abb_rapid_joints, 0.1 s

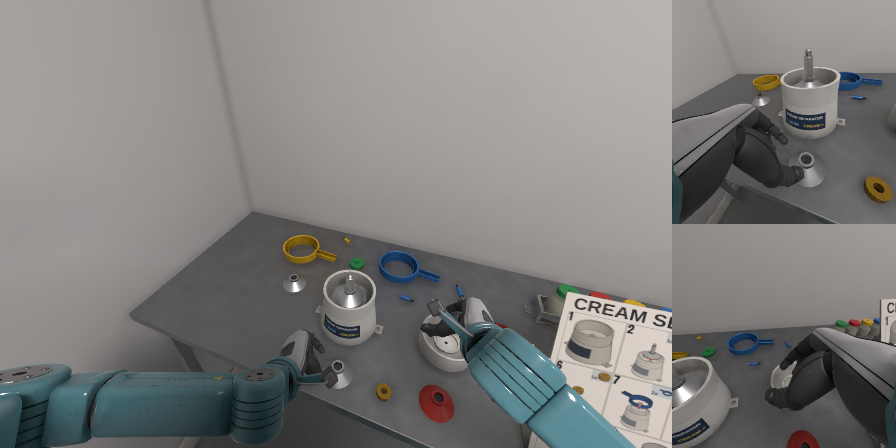R joints 27 30 -42 132 -3 -94 106, 474 -143 176, 43 44 -79, 71 -71 -1, 22, tips 15 21 124, 15 72 125, 6 44 75. L joints 48 37 -85 121 -1 -76 126, 430 66 67, 23 -48 -85, -90 -43 0, 26, tips 15 -18 124, 15 -75 125, 7 -44 74. Torso joints 342. Base. Head 6 35. Camera 144 10 616, 81 9 -57, 11 -99 0
T_ROB_R: MoveAbsJ [27.3,30.3,-42.0,131.7,-2.5,-94.2,106.2], vmax, fine, tool0;
T_ROB_R: g_MoveTo 21.7;
T_ROB_R: Set_thumb [15.2,21.3,124.4];
T_ROB_R: Set_index [15.2,72.4,125.2];
T_ROB_R: Set_middle [6.1,43.6,74.8];
T_ROB_L: MoveAbsJ [48.2,37.2,-85.4,120.9,-1.2,-75.9,126.0], vmax, fine, tool0;
T_ROB_L: g_MoveTo 26.4;
T_ROB_L: Set_thumb [15.1,-18.3,124.4];
T_ROB_L: Set_index [15.2,-75.5,125.3];
T_ROB_L: Set_middle [6.6,-43.8,74.2];
Set_torso [342.4];
Set_base [0.0,0.0,0.0];
Set_head [6.3,35.0];

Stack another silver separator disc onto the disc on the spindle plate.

T_ROB_R: MoveAbsJ [27.4,30.3,-42.0,131.7,-2.5,-94.2,106.2], vmax, fine, tool0;
T_ROB_R: g_MoveTo 21.8;
T_ROB_R: Set_thumb [15.4,21.7,124.3];
T_ROB_R: Set_index [15.0,72.3,125.1];
T_ROB_R: Set_middle [6.0,43.9,75.2];
T_ROB_L: MoveAbsJ [47.1,35.0,-85.9,116.8,-3.2,-73.7,126.2], vmax, fine, tool0;
T_ROB_L: g_MoveTo 26.6;
T_ROB_L: Set_thumb [15.5,-18.6,124.3];
T_ROB_L: Set_index [15.2,-75.6,125.3];
T_ROB_L: Set_middle [6.6,-43.6,73.9];
Set_base [0.0,-0.1,0.0];
Set_head [6.4,35.0];
